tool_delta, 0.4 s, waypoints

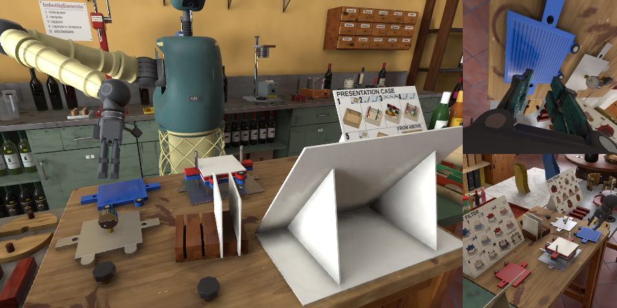R -352 314 664, -4 90 -44, 38 -40 -84, 36. Base. Camera 388, 0 36 93, 100 0 0

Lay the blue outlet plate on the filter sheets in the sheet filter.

R442505527544534497505 B500500500
